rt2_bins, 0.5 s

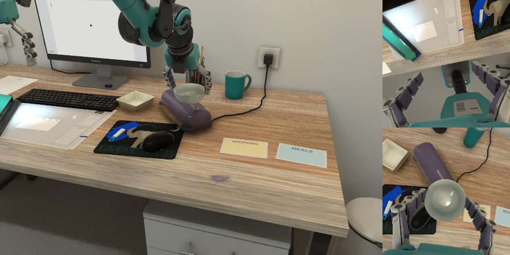R 713 -369 157, 48 -1 -88, 0 -100 1, 96. L 503 55 263, 0 0 -100, 0 -100 0, 116. Camera -147 -625 520, 84 25 -49, 28 -96 -1

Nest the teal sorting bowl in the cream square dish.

0 173 208 123 128 128 128 64 128 128 128 128 128 128 0
